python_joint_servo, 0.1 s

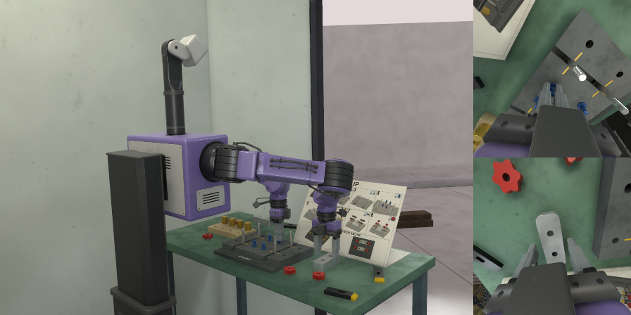R joints 79 58 77 101 -77 -82 -115, 479 -274 49, 0 0 -100, -7 100 0, 60. L joints 87 4 67 76 -65 -79 32, 483 -45 59, 0 0 -100, -89 -46 0, 11. Torso joints 828. Base. Camera -788 -1186 613, 67 73 -13, 73 -68 -4
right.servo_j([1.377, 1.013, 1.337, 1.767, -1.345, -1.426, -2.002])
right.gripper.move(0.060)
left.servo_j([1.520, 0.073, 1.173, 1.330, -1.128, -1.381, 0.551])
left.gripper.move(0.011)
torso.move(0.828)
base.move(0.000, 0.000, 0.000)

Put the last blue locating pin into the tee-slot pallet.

right.servo_j([1.378, 1.012, 1.338, 1.767, -1.344, -1.428, -2.002])
left.servo_j([1.509, 0.074, 1.179, 1.325, -1.139, -1.386, 0.552])
left.gripper.move(0.000)
